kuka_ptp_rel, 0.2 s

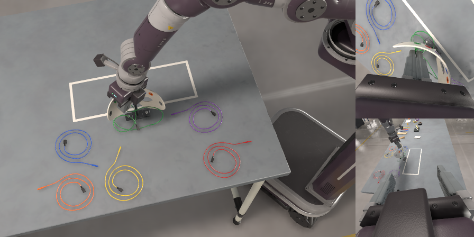R joints 0 0 46 131 -66 -71 -2, 337 5 369, 40 86 -31, 91 -40 8, 94. L joints 46 72 -10 86 2 17 133, 439 576 129, 19 18 -97, 4 -98 -17, 3. Torso joints 839. Camera -19 843 1001, 32 -34 -88, -74 -67 -1

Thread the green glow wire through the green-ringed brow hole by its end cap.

L: PTP_REL {A1 0.90, A2 -0.15, A3 0.35, A4 0.31, A5 11.24, A6 -1.29, A7 -11.33}
L: GRIP(0.2)
